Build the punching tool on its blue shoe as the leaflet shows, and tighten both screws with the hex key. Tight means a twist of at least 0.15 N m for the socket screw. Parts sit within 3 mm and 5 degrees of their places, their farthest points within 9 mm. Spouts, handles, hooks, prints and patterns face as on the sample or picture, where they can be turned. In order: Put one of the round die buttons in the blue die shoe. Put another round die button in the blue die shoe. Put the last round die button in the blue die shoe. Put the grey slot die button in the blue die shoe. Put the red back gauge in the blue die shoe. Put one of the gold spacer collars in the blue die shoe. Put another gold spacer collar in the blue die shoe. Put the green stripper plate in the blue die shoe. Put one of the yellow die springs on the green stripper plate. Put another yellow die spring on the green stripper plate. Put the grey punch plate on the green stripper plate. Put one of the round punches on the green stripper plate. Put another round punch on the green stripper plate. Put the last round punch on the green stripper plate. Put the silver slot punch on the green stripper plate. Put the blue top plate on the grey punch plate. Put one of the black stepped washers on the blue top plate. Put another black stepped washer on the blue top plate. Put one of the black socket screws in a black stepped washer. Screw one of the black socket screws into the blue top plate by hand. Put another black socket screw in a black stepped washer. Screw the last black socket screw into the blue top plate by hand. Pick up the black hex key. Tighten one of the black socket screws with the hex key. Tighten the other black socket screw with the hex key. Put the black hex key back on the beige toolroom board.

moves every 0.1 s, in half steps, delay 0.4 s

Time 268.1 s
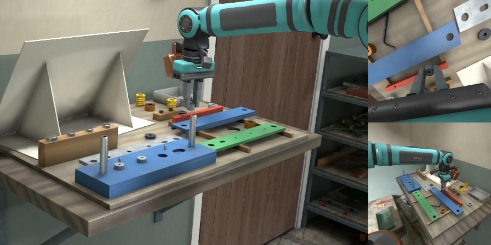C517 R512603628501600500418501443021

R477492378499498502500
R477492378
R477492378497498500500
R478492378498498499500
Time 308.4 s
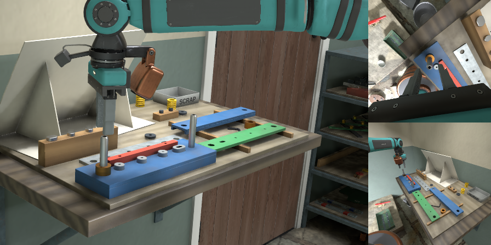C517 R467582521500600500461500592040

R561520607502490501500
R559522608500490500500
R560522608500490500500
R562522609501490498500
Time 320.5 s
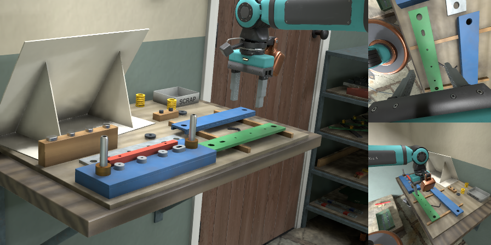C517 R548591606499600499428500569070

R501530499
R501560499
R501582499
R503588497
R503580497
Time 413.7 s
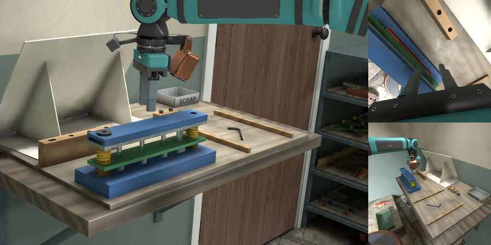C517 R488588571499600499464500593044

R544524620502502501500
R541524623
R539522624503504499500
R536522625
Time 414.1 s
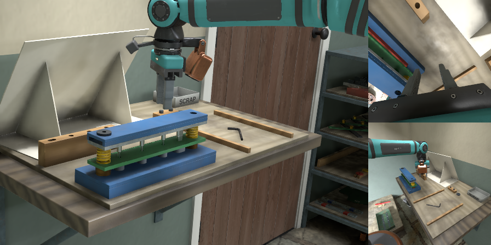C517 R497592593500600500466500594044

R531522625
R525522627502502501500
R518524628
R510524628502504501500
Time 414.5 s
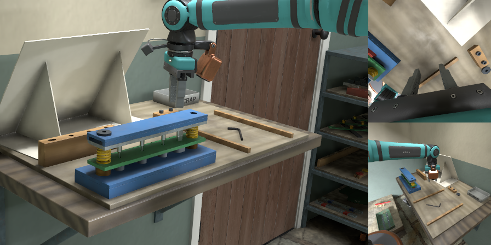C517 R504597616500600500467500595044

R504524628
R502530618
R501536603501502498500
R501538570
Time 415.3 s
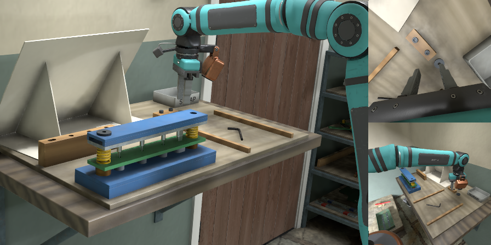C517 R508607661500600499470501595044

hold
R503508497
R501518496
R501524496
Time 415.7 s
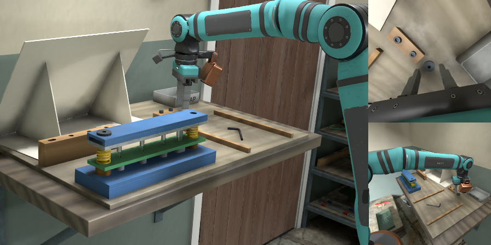C517 R508611664500600500470500596044

R502522499
R502512499
R502504499
hold
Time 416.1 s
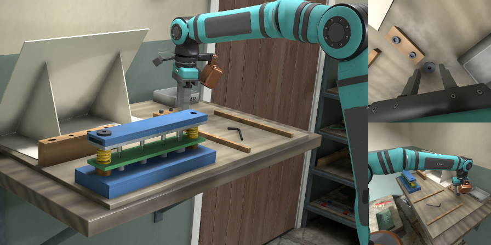C517 R508614663500600500470500596044

R502498499500500500460
R502498499500500500460
R502496499500500500461
hold
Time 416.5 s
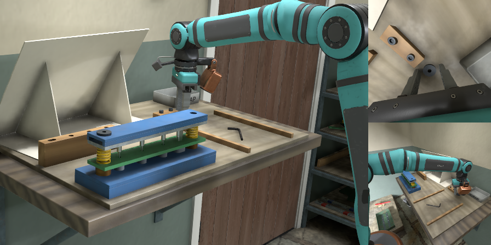C517 R508616663500600500470500596044

hold
hold
R502482499
R504462495
R504432480
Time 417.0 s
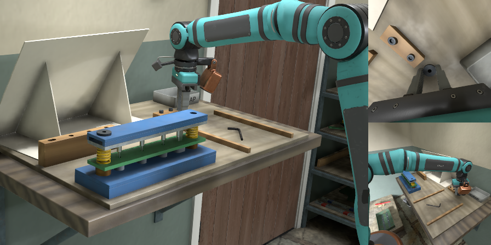C517 R508616663501600500470500596028

R504414459501502502500
R505414428499504502500
R507430402500504500500
R508448388500506500500
R507456381500506500500
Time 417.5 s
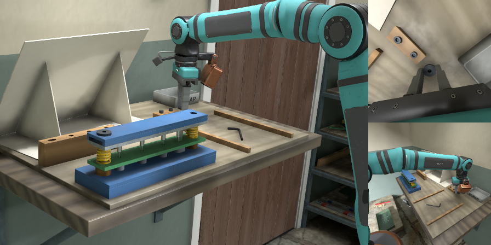C517 R508609661500600500471500596028

R509460378498506499500
R509462378498506499500
R510462379
R509462379500506502500
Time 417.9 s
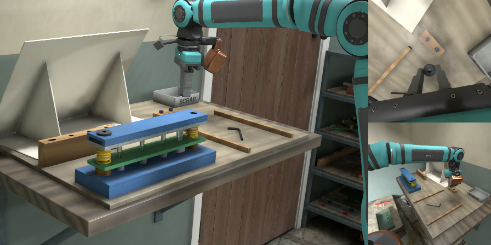C517 R509597644500600501474499597028

R508460379500506502500
R507460379498506500500
R507462379498506500500
R508462379498506500500
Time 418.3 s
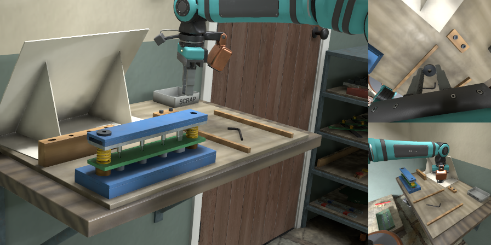C517 R510590621500600501477499597028

R509462378498506502500
R510464380498506502500
R507472386
R507484396500504500500
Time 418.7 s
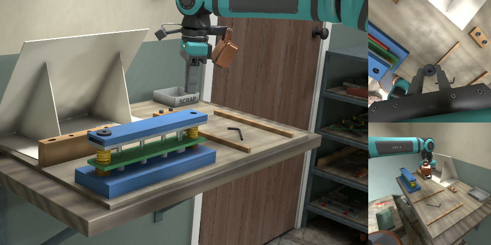C517 R511583599500600501481499598028

R505502426
R504514456498502500500
R502514484
hold
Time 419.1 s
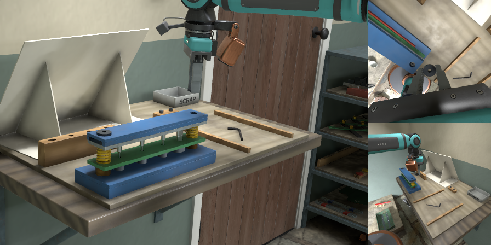C517 R512578577500600500485499599028

R502498498
hold
R502498498
hold
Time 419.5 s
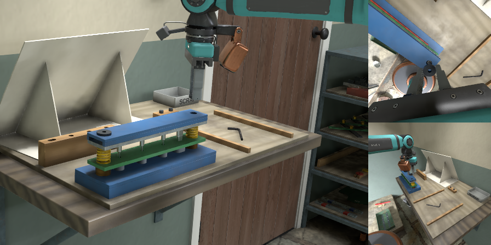C517 R513580570500600500486500599028

hold
R502512500
R502528500
R502538500
R502536498
R502526498
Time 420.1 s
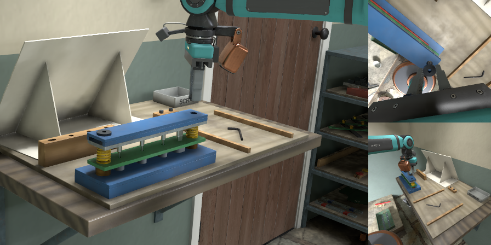C517 R513580570500600500486500599028

R502518498
hold
R502502498
hold
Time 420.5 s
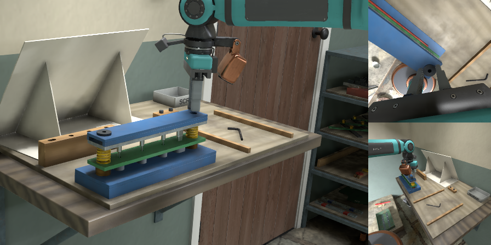C517 R513587570500600500486500599028

hold
R502500500500500500510
hold
hold
hold
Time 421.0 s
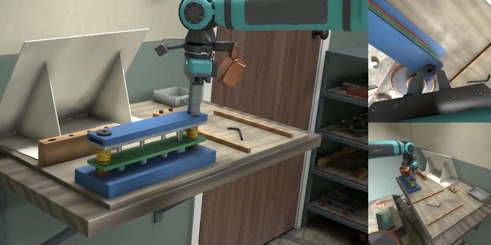C517 R513589570500600500486500599028

R502490498
R502476498
R503462508502502502500
R502454527502504502500
R500468557500508502500
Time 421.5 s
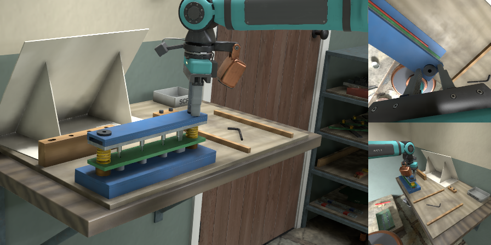C517 R513589570500600500486500599038

R497494586499512504500
R498520608500514504488
R499532616502514504500
R498536616502514504500
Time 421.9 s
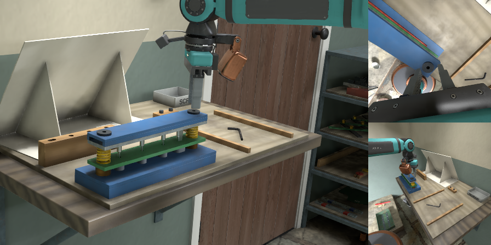C517 R513582573499600500488500599038

R497538616502514506500
R493538616502516506500
R488538614502516506500
R479540613502516504500
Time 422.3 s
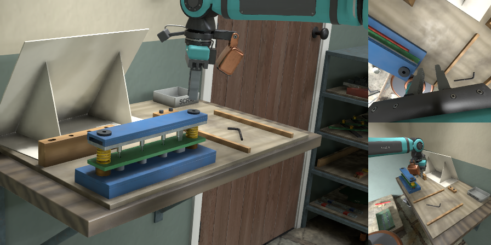C517 R512586592497600500496500600026

R471540612502516504500
R464538611502516506500
R456536607501514506500
R450534599501514506500
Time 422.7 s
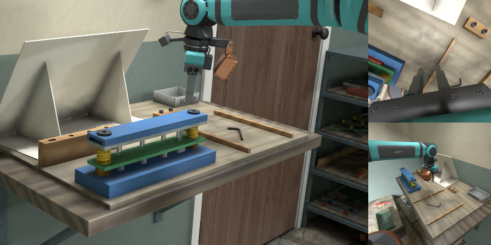C517 R509593614493600500506500600026

R444534587501512504500
R451526569503512504500
R464516546503508504500
R479506527
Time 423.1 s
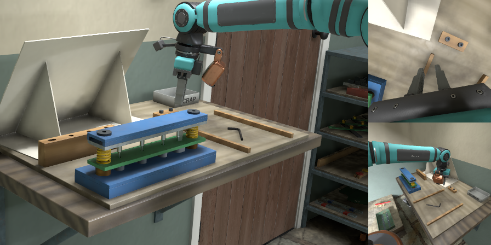C517 R502601634491600501515500599026

hold
hold
hold
hold
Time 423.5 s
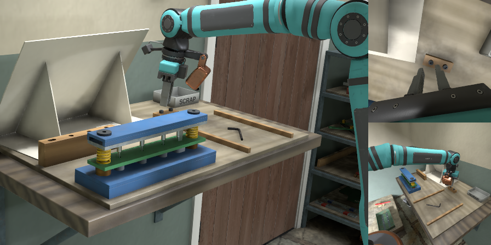C517 R493606646489599502522500598026

R502510498
R501522496
R501528496
R501524496
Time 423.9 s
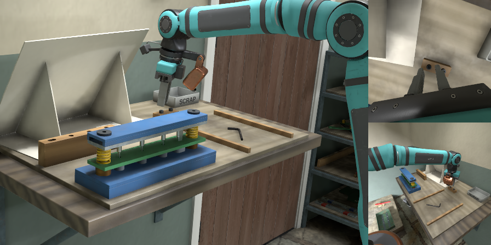C517 R493606647488599503522500598026

R502514498
hold
R504498499
R504498499500500500474
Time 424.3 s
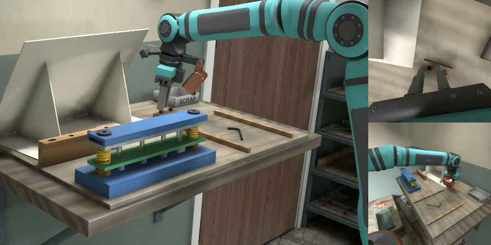C517 R492610647488599503522500598026

hold
hold
hold
hold
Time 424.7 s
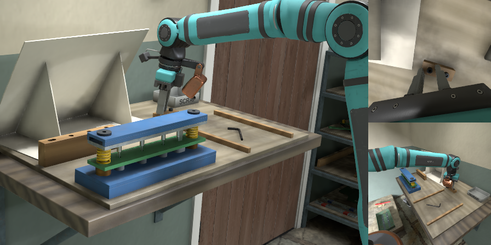C517 R492612647488599503522500598026

hold
R502480500
R502464500
R502442498
R502430498
R502422500
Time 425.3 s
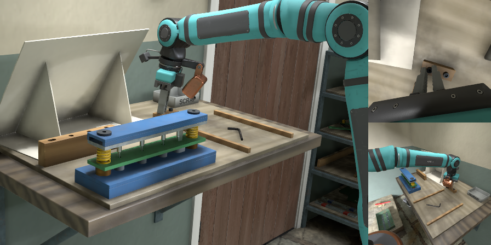C517 R492612647489599503522500598012

R504422499
R502422500
R502420498
R500410492500498500500
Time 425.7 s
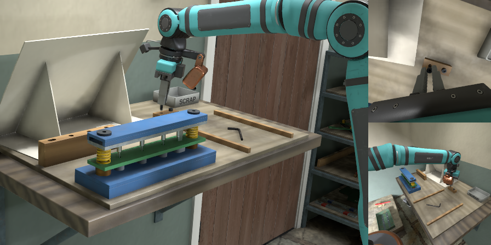C517 R492602647488599503522500598012

R499402480500492500500
R493408452500482500500
R486428423500472500500
R483460402500464500500
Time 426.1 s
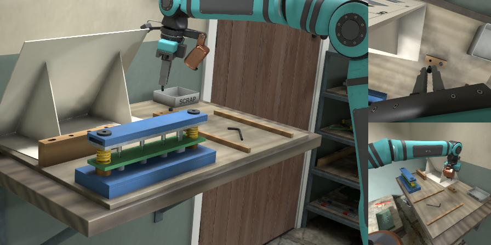C517 R492587647489599503522500598012

R480484392498460502500
R481500387498458502500
R480506388498458500500
R480506386500458500500
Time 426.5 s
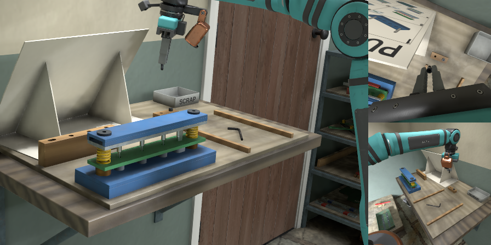C517 R490572637489599502510499600012

R479506388500458500500
R480504388500458500500
R479506388500458500500
R480506389497458501500
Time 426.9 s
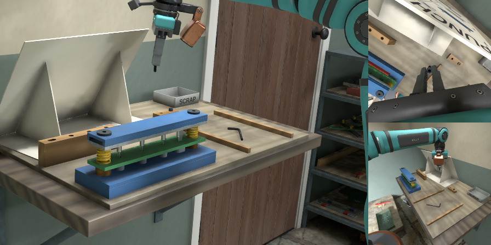C517 R486572616488599498483500599012

R481506389497458501500
R479506388499458502500
R480506387500458500500
R481504389500458500500
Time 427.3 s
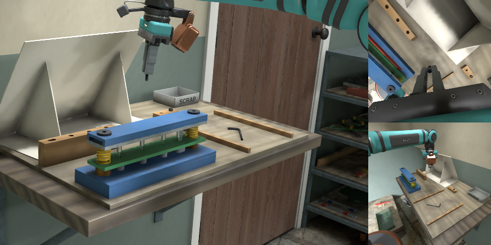C517 R482574596490599496457499590012

R480504388499458502500
R481504389499458501500
R480506388499458501500
R482506389500458500500
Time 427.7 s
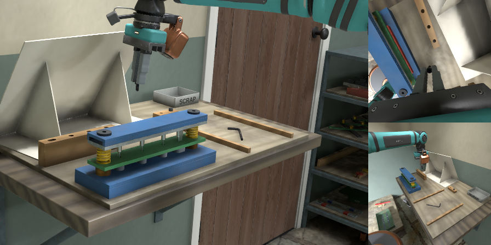C517 R477576575491599493434500575012

R480506389499458498500
R480506390497458499500
R480506391498458501500
R482504394498460501500
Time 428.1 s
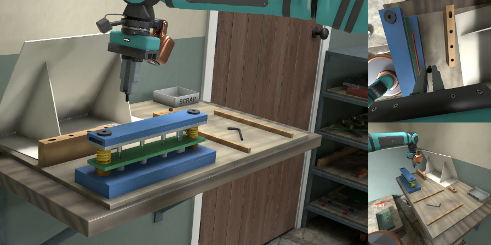C517 R473577554493599491416499555012

R483502400500462500500
R488502422500472500500
R493502448498480500500
R498500474
